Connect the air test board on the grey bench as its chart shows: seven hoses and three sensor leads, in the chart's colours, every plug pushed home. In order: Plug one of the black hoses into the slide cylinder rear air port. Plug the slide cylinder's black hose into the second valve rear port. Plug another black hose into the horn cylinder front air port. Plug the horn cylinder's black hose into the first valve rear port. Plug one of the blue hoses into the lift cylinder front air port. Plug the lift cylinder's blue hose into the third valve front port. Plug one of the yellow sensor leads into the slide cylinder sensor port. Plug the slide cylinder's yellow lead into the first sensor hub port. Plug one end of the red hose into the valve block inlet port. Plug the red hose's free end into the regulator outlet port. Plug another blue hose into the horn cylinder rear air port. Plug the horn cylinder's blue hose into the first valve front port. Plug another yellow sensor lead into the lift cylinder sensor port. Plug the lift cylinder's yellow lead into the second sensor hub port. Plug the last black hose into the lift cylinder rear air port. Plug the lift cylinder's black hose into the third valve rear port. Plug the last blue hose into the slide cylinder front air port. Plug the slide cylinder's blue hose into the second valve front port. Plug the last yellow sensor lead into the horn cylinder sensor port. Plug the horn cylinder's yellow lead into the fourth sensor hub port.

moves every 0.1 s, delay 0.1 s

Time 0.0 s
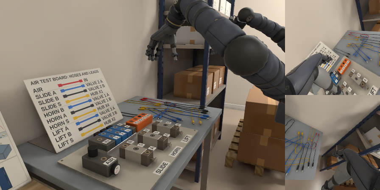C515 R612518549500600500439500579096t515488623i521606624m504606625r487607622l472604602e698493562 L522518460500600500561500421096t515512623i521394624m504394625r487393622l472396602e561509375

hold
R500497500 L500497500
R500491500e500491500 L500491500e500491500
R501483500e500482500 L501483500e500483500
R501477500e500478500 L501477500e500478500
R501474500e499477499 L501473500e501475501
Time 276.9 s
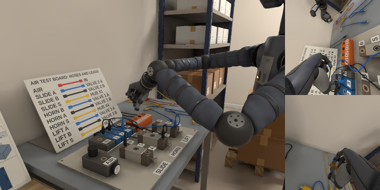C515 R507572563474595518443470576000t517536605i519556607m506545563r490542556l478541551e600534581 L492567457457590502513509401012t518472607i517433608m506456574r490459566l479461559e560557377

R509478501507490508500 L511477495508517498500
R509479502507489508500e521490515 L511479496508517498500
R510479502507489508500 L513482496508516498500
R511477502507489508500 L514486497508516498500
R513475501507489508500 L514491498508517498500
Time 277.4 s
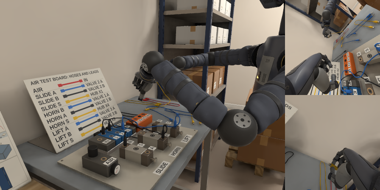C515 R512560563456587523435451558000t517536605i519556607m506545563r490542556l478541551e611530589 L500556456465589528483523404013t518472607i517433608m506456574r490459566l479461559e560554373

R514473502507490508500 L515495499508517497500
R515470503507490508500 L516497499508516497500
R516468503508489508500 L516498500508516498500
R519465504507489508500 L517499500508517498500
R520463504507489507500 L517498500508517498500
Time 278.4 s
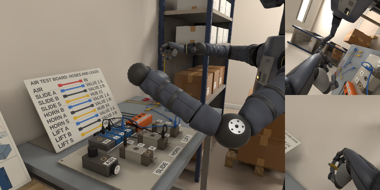C515 R531521567425563520438422514000t517536605i519556607m506545563r490542556l478541551e646520599 L519552457503575566435551444013t518472607i517433608m506456574r490459566l479461559e560559380

R520461504506490508500 L516498501507516498500
R519462504506491507500 L516498501507517498500
R517461503506491507500 L515498501508517498500
R515460503506491507500 L515499502508517498500e496500513
R514459502506491507500 L516499502507517498500e495495508
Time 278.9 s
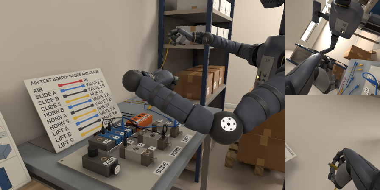C515 R541499568414550513449414494000t517536605i519556607m506545563r490542556l478541551e663517598 L528550458528564572424560476013t518472607i517433608m506456574r490459566l479461559e558560387

R513459501506491506500 L516498502507516498500e496497510
R511458501506492506500 L515498502508516498500e496497511
R510458500505492506500 L513498502507514498500e494492504
R508458499505492506500 L510499501505511499500e494486496
R508458498506492506500 L506500500502506499500e496490496
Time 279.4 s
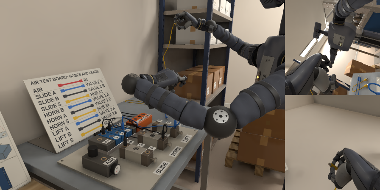C515 R547476569408539503461411477000t517536605i519556607m506545563r490542556l478541551e667516597 L537549459550553568424564507013t518472607i517433608m506456574r490459566l479461559e556557391

R508458498505492506500 Le498496498
R508462499505493505500 L500500500500500500500
R506469499504494504500
R503482499502496503500
hold
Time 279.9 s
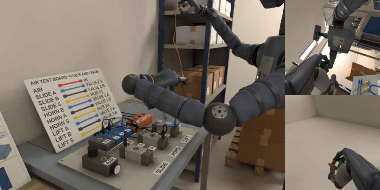C515 R550455568405531494473410465000t517536605i519556607m506545563r490542556l478541551e659515599 L538549459553552567424564510013t518472607i517433608m506456574r490459566l479461559e555555390

hold
Rt503518490i504481485r500501500
hold
hold
hold
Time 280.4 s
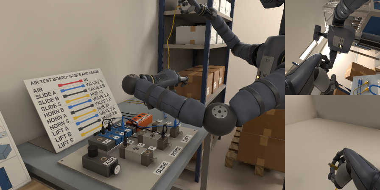C515 R550455567405530494474410465000t517536605i519556607m506545563r490543556l478541551e658515599 L538549459553552567424564510013t518472607i517433608m506456574r490459566l479461559e555555390

L500501499
hold
hold
L500500500
hold
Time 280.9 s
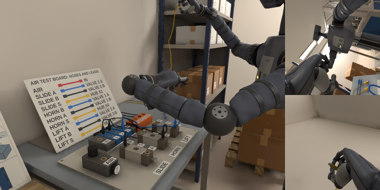C515 R550455567405530494474410465000t517536605i519556607m506545563r490543556l478541551e658515599 L538549458553552567424564510013t518472607i517433608m506456574r490459566l479461559e555555390

hold
hold
hold
hold
hold
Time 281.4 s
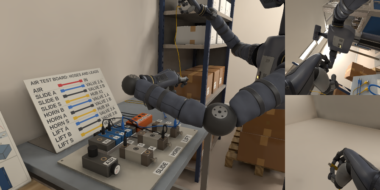C515 R550455567405530494474410465000t517536605i519556607m506545563r490543556l478541551e658515599 L538549458553552567424564510013t518472607i517433608m506456574r490459566l479461559e555555390

hold
hold
hold
hold
hold
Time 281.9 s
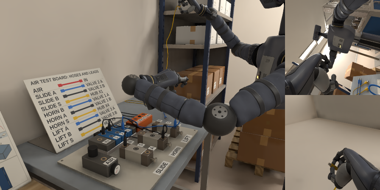C515 R550455567405530494474410465000t517536605i519556607m506545563r490543556l478541551e658515599 L538549458553552567424564510013t518472607i517433608m506456574r490459566l479461559e555555390

hold
hold
hold
hold
hold
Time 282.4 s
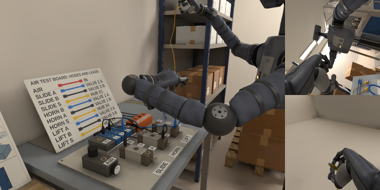C515 R550455567405530494474410465000t517536605i519556607m506545563r490543556l478541551e658515599 L538549458553552567424564510013t518472607i517433608m506456574r490459566l479461559e555555390

hold
hold
hold
hold
hold
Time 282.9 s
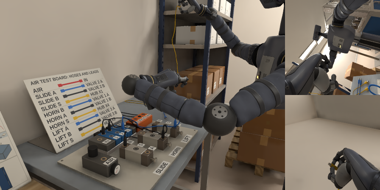C515 R550455567405530494474410465000t517536605i519556607m506545563r490543556l478541551e658515599 L538549458553552567424564510013t518472607i517433608m506456574r490459566l479461559e555555390

hold
hold
hold
hold
hold
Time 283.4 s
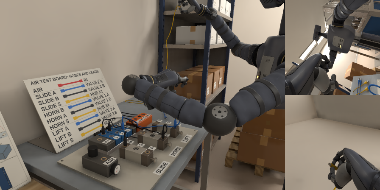C515 R550455567405530494474410465000t517536605i519556607m506545563r490543556l478541551e658515599 L538549458553552567424564510013t518472607i517433608m506456574r490459566l479461559e555555390

Rt503518491
hold
hold
hold
hold
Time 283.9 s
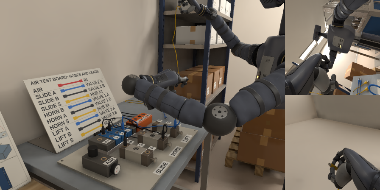C515 R550455567405530494474410465000t517535606i519555607m506545563r490543556l478541551e658515599 L538549458553552567424564510013t518472607i517433608m506456574r490459566l479461559e555555390

hold
hold
hold
hold
hold
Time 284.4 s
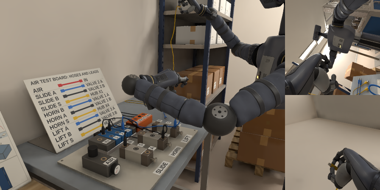C515 R550455567405530494474410465000t518535606i519555607m506545563r490543556l478541551e658515599 L538549458553552567424564510013t518472607i517433608m506456574r490459566l479461559e555555390

hold
hold
hold
hold
hold
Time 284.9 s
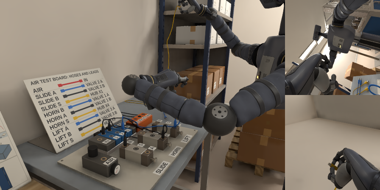C515 R550455567405530494474410465000t518535606i519555607m506545563r490543556l478541551e658515599 L538549458553552567424564510013t518472607i517433608m506456574r490459566l479461559e555555390

hold
hold
hold
hold
hold
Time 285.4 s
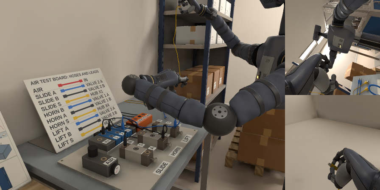C515 R550455567405530494474410465000t518535606i519555607m506545563r490543556l478541551e658515599 L538549458553552567424564510013t518472607i517433608m506456574r490459566l479461559e555555390

hold
hold
hold
hold
hold
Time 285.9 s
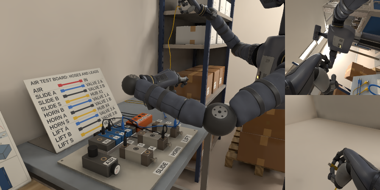C515 R550455567405530494474410465000t518535606i519555607m506545563r490543556l478541551e658515599 L538549458553552567424564510013t518472607i517433608m506456574r490459566l479461559e555555390

hold
hold
hold
hold
hold
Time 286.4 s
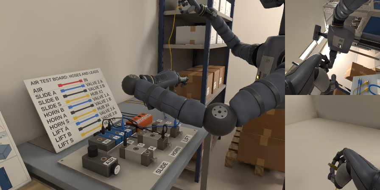C515 R550455567405530494474410465000t518535606i519555607m506545563r490543556l478541551e658515599 L538549458553552567424564510013t518472607i517433608m506456574r490459566l479461559e555555390

hold
hold
hold
hold
hold
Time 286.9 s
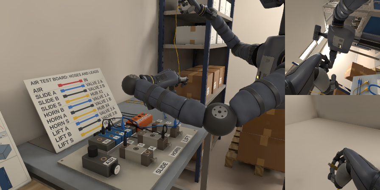C515 R550455567405530494474410465000t518535606i519555607m506545563r490543556l478541551e658515599 L538549458553552567424564510013t518472607i517433608m506456574r490459566l479461559e555555390

hold
hold
hold
hold
hold
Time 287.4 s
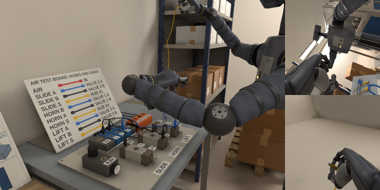C515 R550455567405530494474410465000t518535606i519555607m506545563r490543556l478541551e658515599 L538549458553552567424564510013t518472607i517433608m506456574r490459566l479461559e555555390

hold
hold
hold
hold
hold
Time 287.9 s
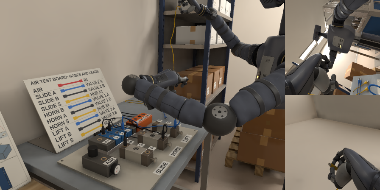C515 R550455567405530494474410465000t518535606i519555607m506545563r490543556l478541551e658515599 L538549458553552567424564510013t518472607i517433608m506456574r490459566l479461559e555555390

hold
hold
hold
hold
hold
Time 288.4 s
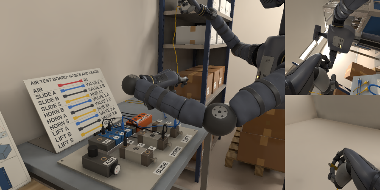C515 R550455567405530494474410465000t518535606i519555607m506545563r490543556l478541551e658515599 L538549458553552567424564510013t518472607i517433608m506456574r490459566l479461559e555555390

hold
hold
hold
hold
hold
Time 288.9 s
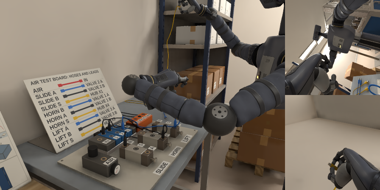C515 R550455567405530494474410465000t518535606i519555607m506545563r490543556l478541551e658515599 L538549458553552567424564510013t518472607i517433608m506456574r490459566l479461559e555555390

hold
hold
hold
hold
hold
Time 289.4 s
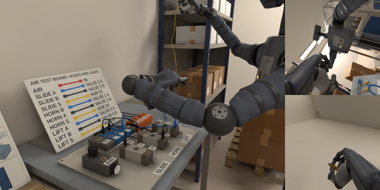C515 R550455567405530494474410465000t518535606i519555607m506545563r490543556l478541551e658515599 L538549458553552567424564510013t518472607i517433608m506456574r490459566l479461559e555555390

hold
hold
hold
hold
hold
